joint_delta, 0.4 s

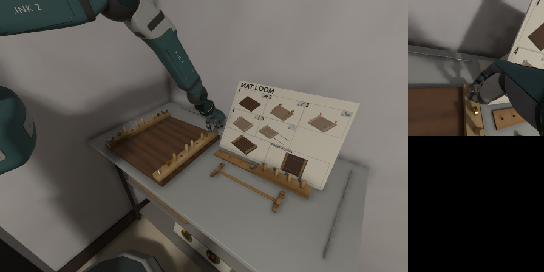R joints 0 74 76 -3 31, 715 32 61, 0 31 -95, 90 -40 -13, 8, tips 12 31 125, 16 64 127, 6 44 75. Torso joints 797. Base. Camera 194 -486 526, 55 61 -57, 73 -69 -4

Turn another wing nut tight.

R506498561385664492t512506498i499496498m500500500
